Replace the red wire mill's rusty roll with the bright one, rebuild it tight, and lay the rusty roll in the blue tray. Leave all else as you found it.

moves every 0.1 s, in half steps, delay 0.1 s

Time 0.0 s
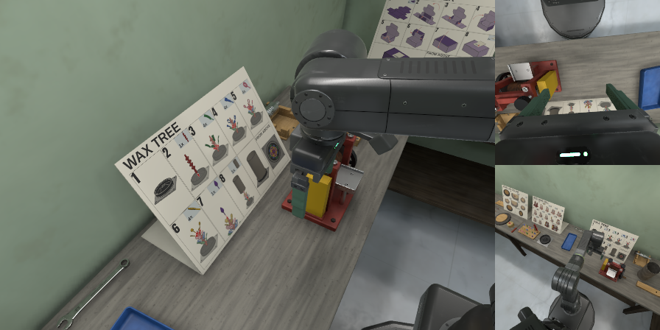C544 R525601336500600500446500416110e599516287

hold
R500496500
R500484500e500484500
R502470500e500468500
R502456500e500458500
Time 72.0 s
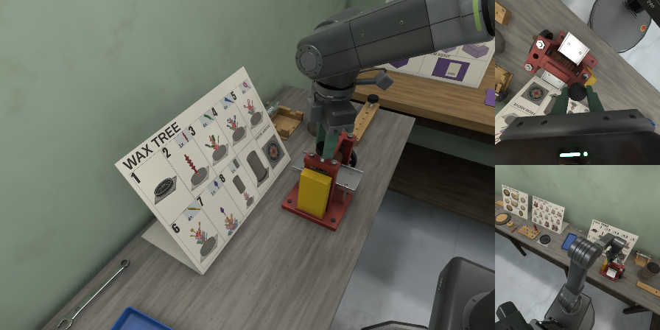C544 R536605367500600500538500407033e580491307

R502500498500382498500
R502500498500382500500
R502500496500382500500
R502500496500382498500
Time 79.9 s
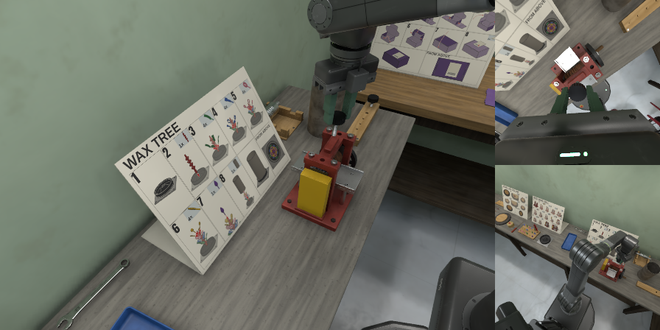C544 R546594384500600499594500533033e583492313

R559516591502534498500
R559518591502534498500
R559520591502534500500
R557524589502534500500
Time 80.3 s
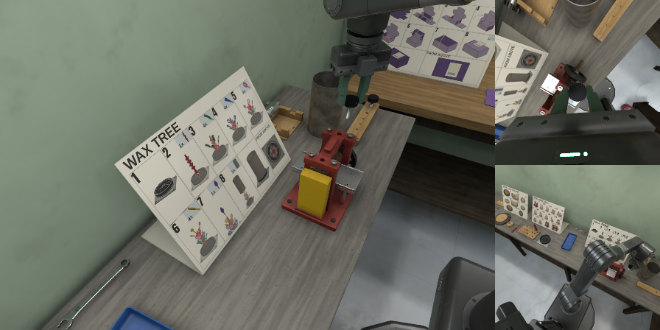C544 R559598404500600500600500508033e583497327

R557526587500534500500
R557528587500534500500
R557530587502534500500
R555534585502532498500
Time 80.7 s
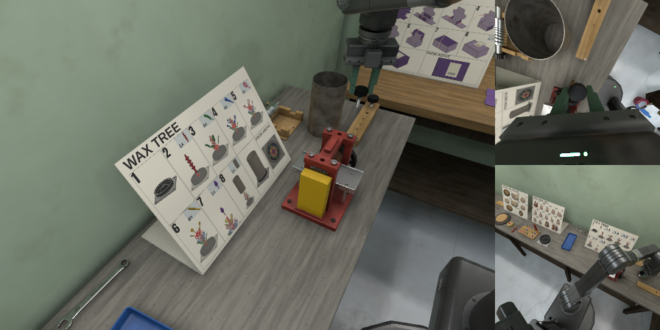C544 R571604424500600499598500483033e584506344

R555538585502532498500
R554542583502532500500
R552546581502532500500
R550552577502530500500
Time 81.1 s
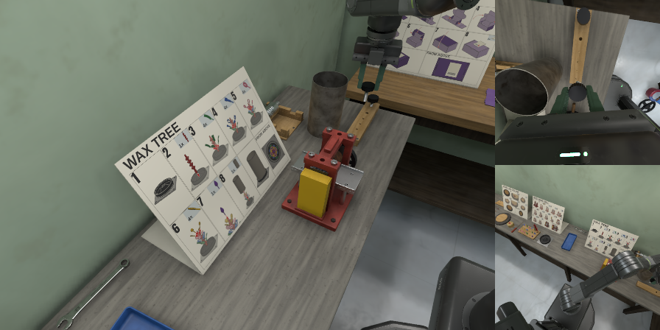C544 R583613443500600500591500459033e587518360

R546558574502528500500
R539560560502522500500
R528560543500516500500
R517550525500512500500
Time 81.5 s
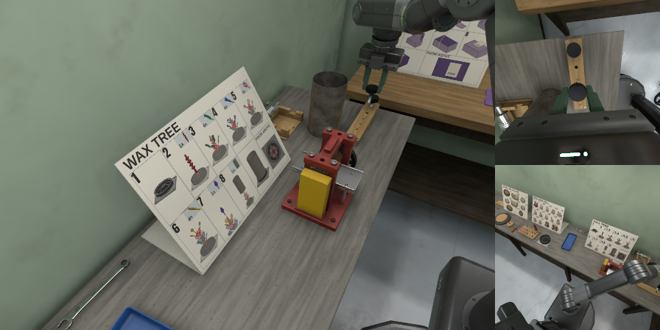C544 R592626457500600500582499443033e590533373

R511540513
R504524506502502500500
R500510500
hold
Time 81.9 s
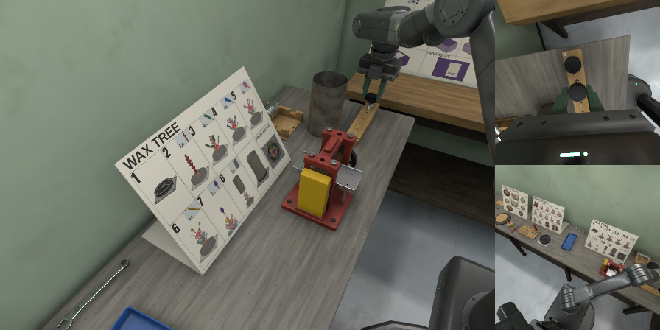C544 R594634461500600500580500440033e590537376

hold
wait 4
R500496496
hold
hold
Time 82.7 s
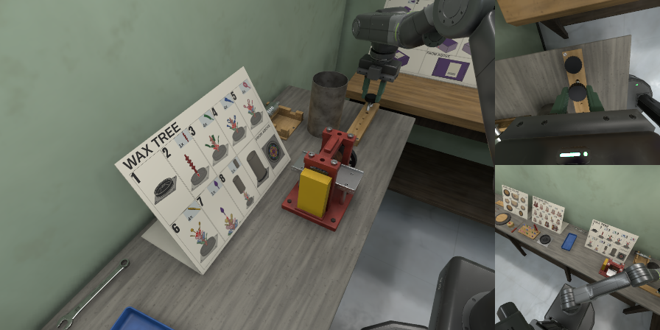C544 R593634461500600500580500440033e590537376

hold
R502500498
R502504498
R500508498
R500508496
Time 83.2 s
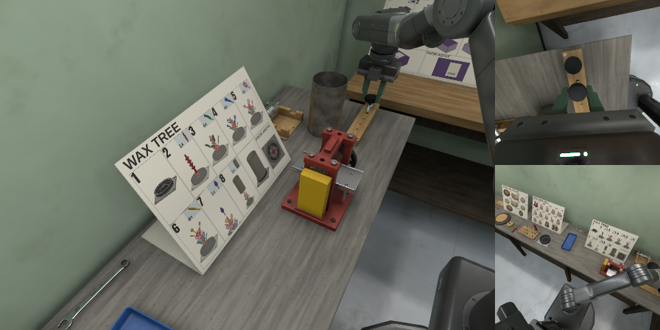C544 R593635461500600500580500440033e590538376

R500508496
R502508498
R500510498
R502510498
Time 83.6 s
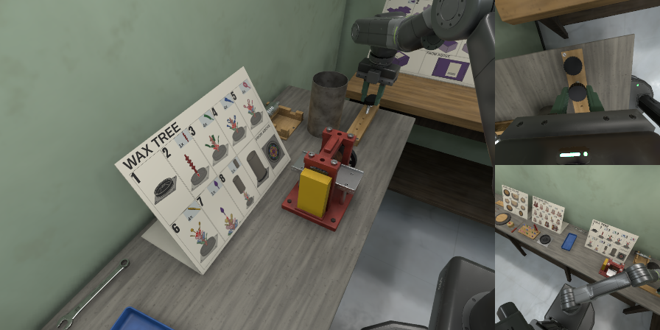C544 R593637461500600500580500440033e590539377

R500510498
R500508498
R500508498
R502508496
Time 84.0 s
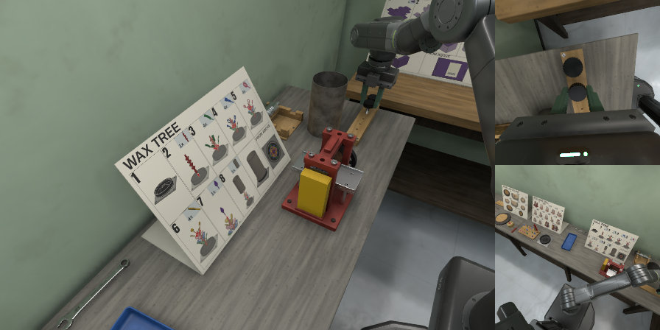C544 R593640461500600500580499440033e590540377

R502506496
hold
hold
R500500498500500500510
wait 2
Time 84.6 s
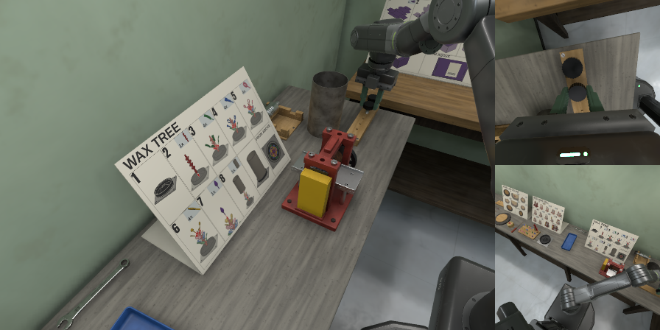C544 R593641460500600500580500440033e590540378

hold
hold
hold
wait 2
R502478498500502500477
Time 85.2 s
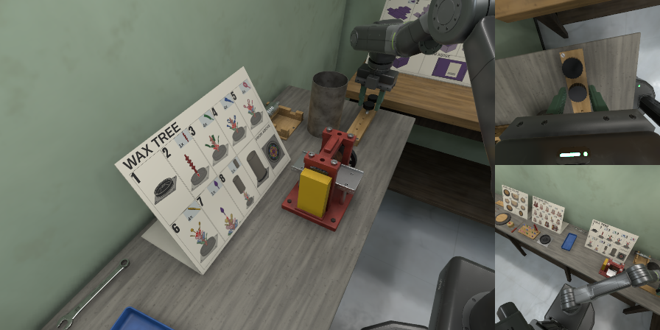C544 R593641460500600500580500440043e590541378

R500460494500508500500
R491448478500534500500
R480448461500562500500
R473448447500588500500
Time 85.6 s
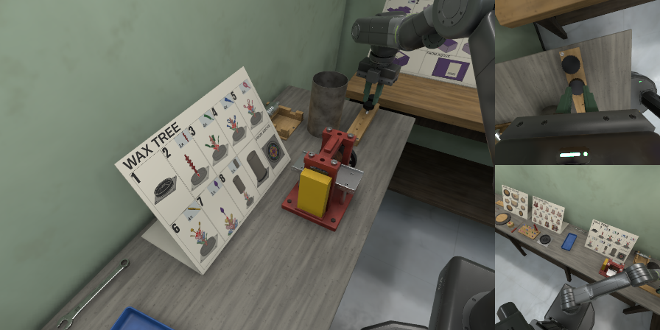C544 R592633458500600500568500427020e589533373

R471454437500604500500
R469460436500612500500
R469462436500612500500
R469466436498612500500
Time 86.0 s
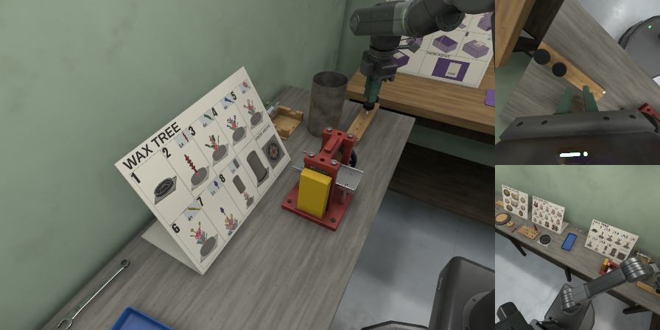C544 R586624445500600500498500400020e587520362

R468468434498612500500
R468468434500612500500
R469468436500614500500
R469470436500614500500
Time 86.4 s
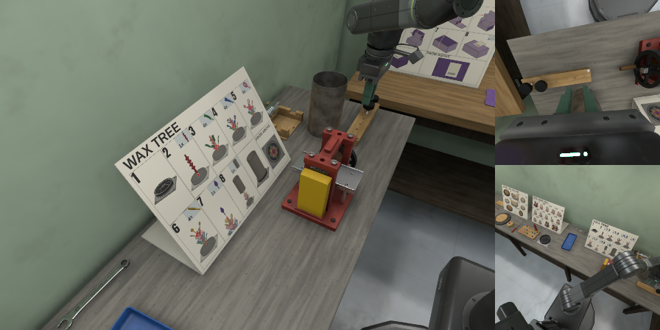C544 R580618433500600500432500426020e585513353

R469474436498612500500
R469474436498612502500
R469474436500612502500
R469476436500612500500
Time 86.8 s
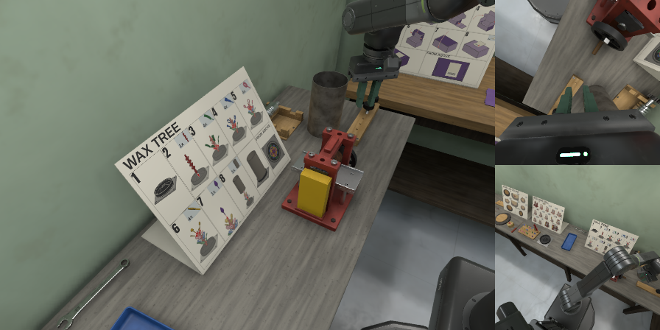C544 R572612418500600500401500512020e584503339

R469476436500612500500
R469478436500614500500
R468480434500614500500
R469482436500612500500
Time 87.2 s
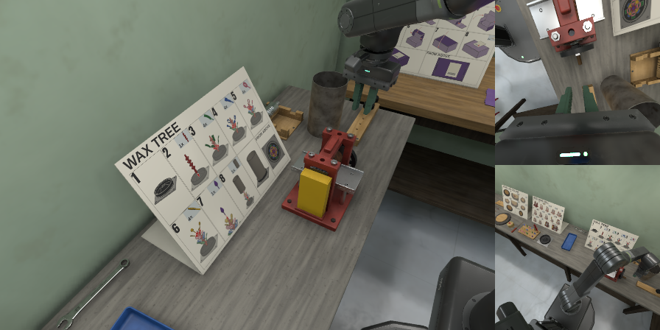C544 R565608405500600500442500581020e583497328

R469484436500612502500
R469490436500612502500
R471496437500608500500
R475508451498584500500
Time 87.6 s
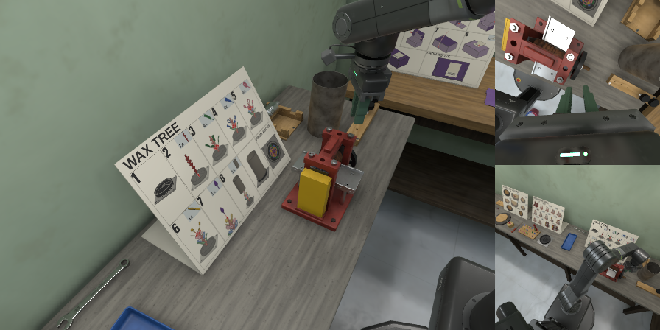C544 R558605391500600501520499598020e584494318

R484520469500556502500
R493528484500528500500
R498526494
R500516498
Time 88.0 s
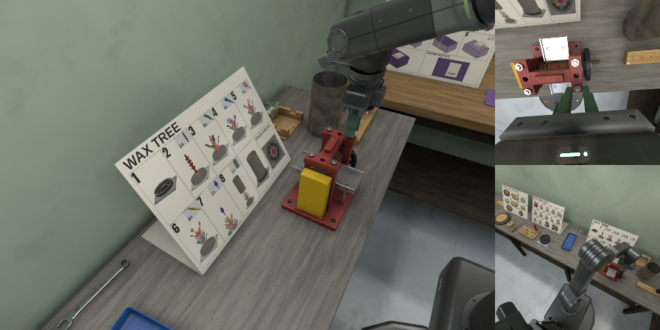C544 R555610386500600500553500584020e582494318

hold
R502498498500500502500
hold
hold
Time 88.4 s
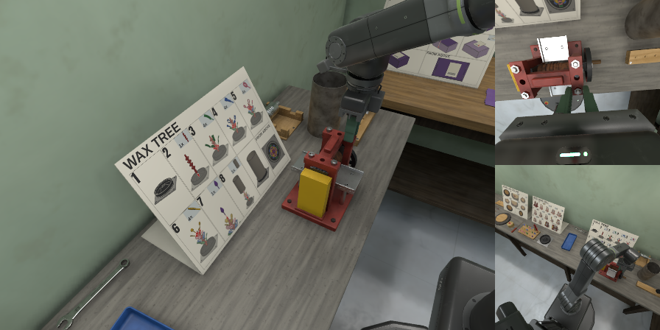C544 R555611386500600500553500585020e582494319

hold
hold
R500498500
hold
hold
hold
R500500498500500500486
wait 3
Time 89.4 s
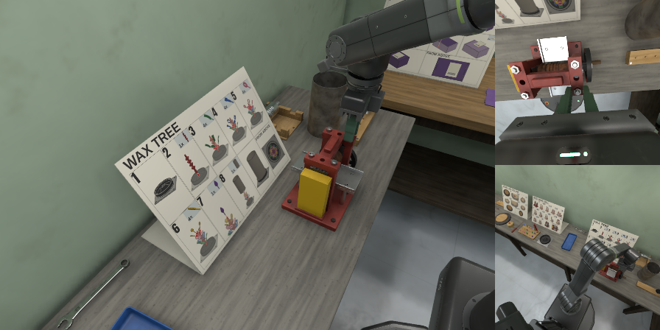C544 R555611386500600500553500585017e582494319

hold
hold
R502498498500474500500
R502498498500428500500
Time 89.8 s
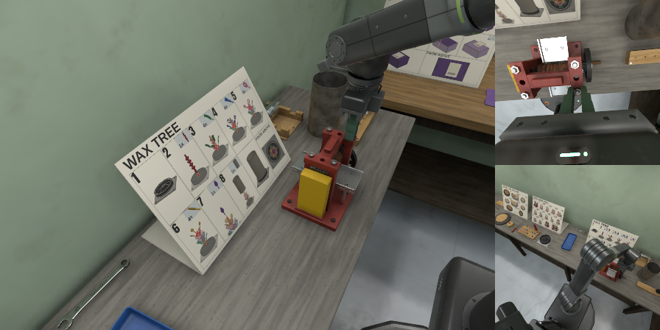C544 R555611386500600500552500586012e582494319

R502498498502396500500
R502498498500386500500
R502498498500386500500
R502498498500386500500
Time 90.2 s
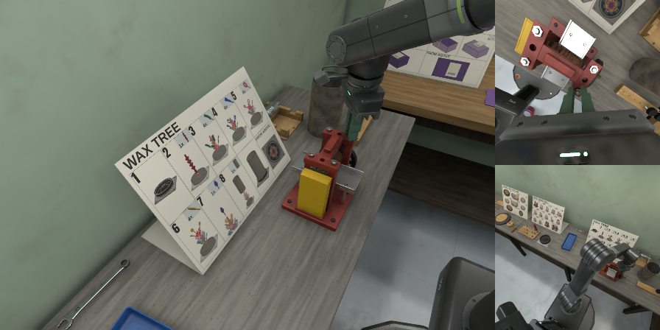C544 R555611386500600500469500595012e582494319

R502498498500384500500
R502498498500384500500
R502498498500384500500
R500498498500384500500
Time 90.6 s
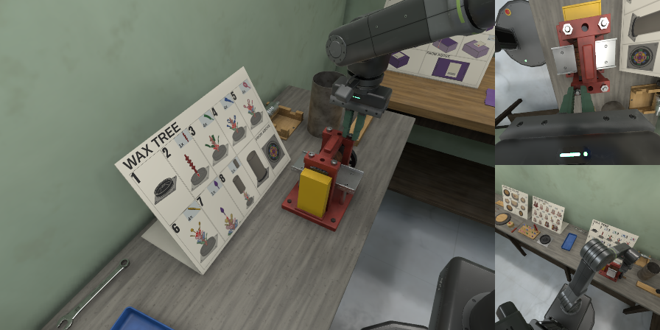C544 R555611386500600500408500539012e582494319

R500498500500384500500
R500498500500384500500
R500498500500384500500
R500498500500384500500
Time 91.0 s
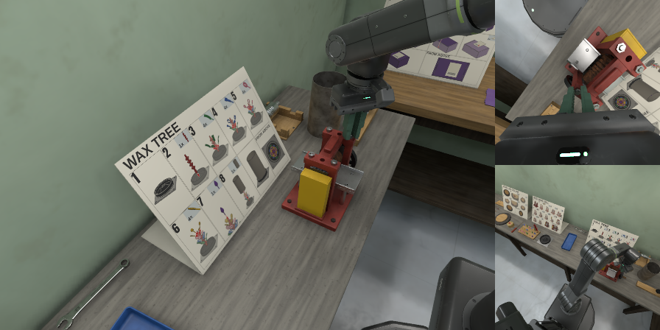C544 R555611386500600499406500465012e581494319

R500498498502384502500
R500498498500384502500
R500498498500386500500
R500498498500386500500
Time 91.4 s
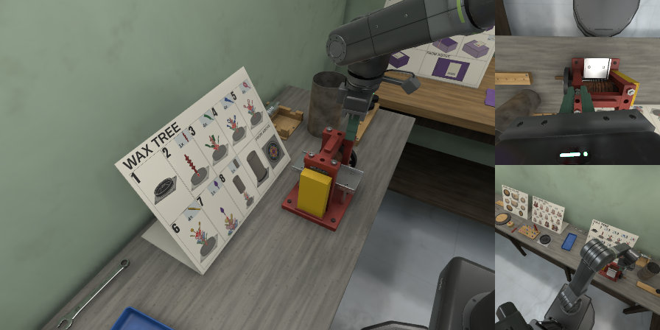C544 R555611386500600500475500403012e582494319

R500498498500384500500
R500498498500384500500
R500498498500384500500
R500498498500384500500
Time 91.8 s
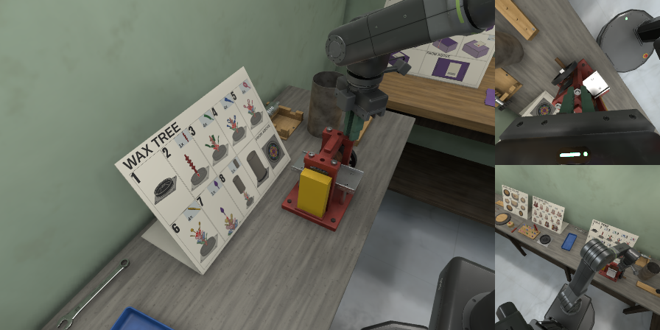C544 R555611386501600500557499418012e581494319

R500498498500384502500
R500498498500384502500
R500498498500384500500
R500498498500386500500
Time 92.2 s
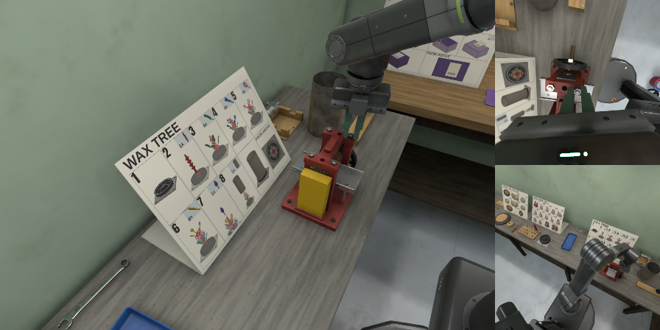C544 R555611386500600500599500490012e582494319

R500498498500410500500
R500498498500456500500
R500498498500488500500
hold
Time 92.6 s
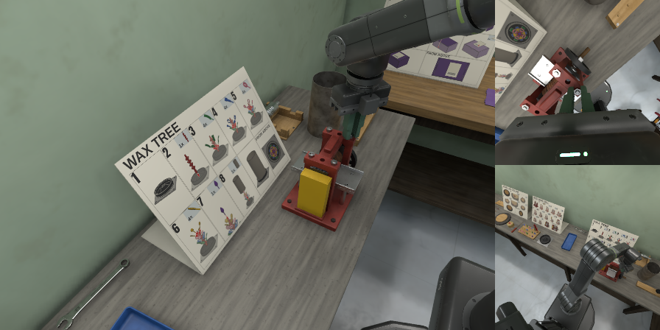C544 R555611386501600500595500530012e581494319

hold
R502498498500500500510
R502498498500500500508
hold
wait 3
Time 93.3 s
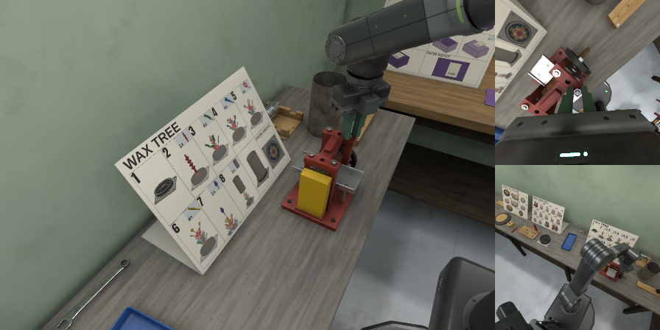C544 R555611386501600500595500530020e582494319

R500500498500526500500
R500500498500574500500
R500498498502606500500
R500498498502616500500
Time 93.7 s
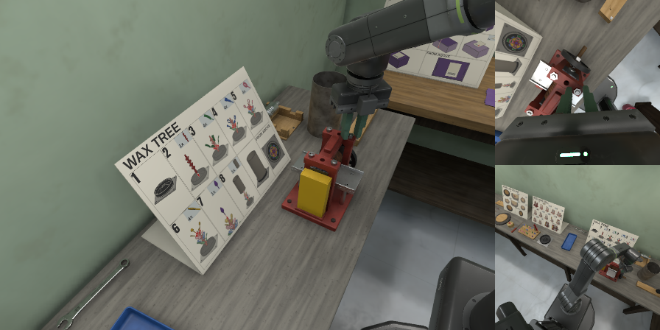C544 R555611386500600500600500495020e582494319

R500498498500618500500
R500500498500618500500
R502500498500618500500
R502498498500616500500
